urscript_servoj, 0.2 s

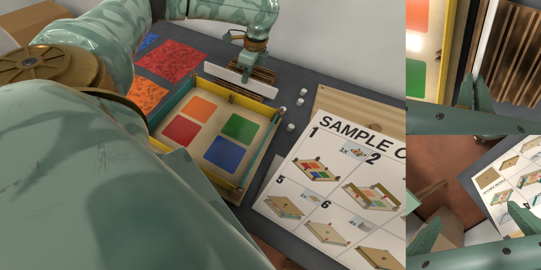R joints 139 58 -110 100 157 -126 85, 462 -334 336, 0 0 -100, 0 100 0, 110. L joints 96 57 -98 84 118 -94 -11, 539 380 88, 0 0 -100, 92 39 0, 5. Torso joints 287. Base. Head 55 58. Camera 126 57 508, 30 44 -85, 82 -57 0
servoj([2.4271, 1.0200, -1.9121, 1.7394, 2.7406, -2.2054, 1.4759]) # right
rq_move(0) # right
servoj([1.6818, 0.9862, -1.7153, 1.4705, 2.0526, -1.6489, -0.1872]) # left
rq_move(243) # left
set_torso([0.287])
set_base([0.000, 0.000, 0.0000])
set_head([0.9606, 1.0107])

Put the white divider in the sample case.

servoj([2.4331, 1.0196, -1.9128, 1.7386, 2.7463, -2.2100, 1.4786]) # right
servoj([1.8060, 1.0053, -1.7569, 1.5165, 2.1474, -1.7378, -0.1271]) # left
rq_move(255) # left
set_torso([0.286])
